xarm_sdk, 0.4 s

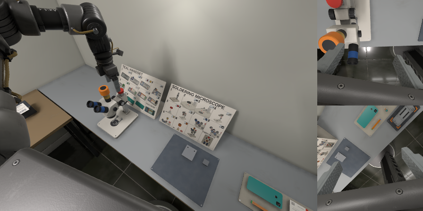R 391 -409 1369, 0 0 -100, -77 -64 0, 110. L 531 418 1209, 1 0 -100, -49 -87 -1, 90. Base. Head 20 48. Camera 125 27 1626, 63 23 -74, 34 -94 0
right.set_servo_cartesian([390.5, -409.2, 1369.4, 179.8, -0.1, -50.0])
right.set_gripper_position(850)
left.set_servo_cartesian([530.8, 418.4, 1208.5, -179.5, -0.6, -29.5])
left.set_gripper_position(697)
base.move(0.0, 0.0, 0.0)
head.move(20.1, 48.1)

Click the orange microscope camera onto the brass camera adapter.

right.set_servo_cartesian([390.0, -409.7, 1369.0, 179.8, 0.0, -50.0])
left.set_servo_cartesian([523.3, 380.4, 1219.6, -180.0, -0.6, -29.4])
